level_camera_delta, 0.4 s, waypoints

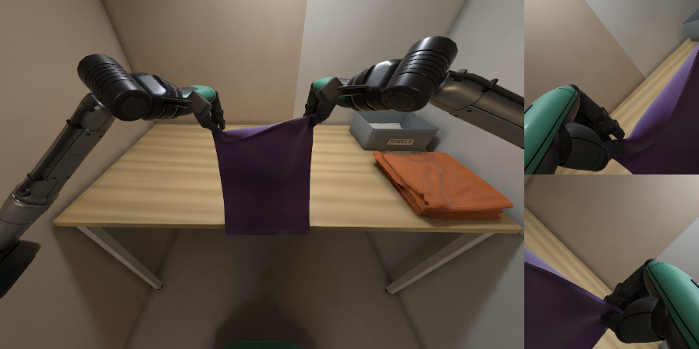R 117 183 404, -14 90 41, -29 -43 85, 0, tips 15 44 124, 23 52 126, 3 49 126, -12 46 122, -27 48 109. L -110 198 402, 15 90 40, -32 43 -84, 0, tips 15 -39 125, 22 -55 127, 3 -49 127, -13 -47 122, -28 -49 109. Base. Head 0 34. Camera 506, 0 66 75, 100 0 0

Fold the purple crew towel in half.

R501524530503500501500t506540474i496472485m502487492r500501500l500501500 L500521530503500499500t507455473i497528485m503515490r500500500l500500500 B500500500
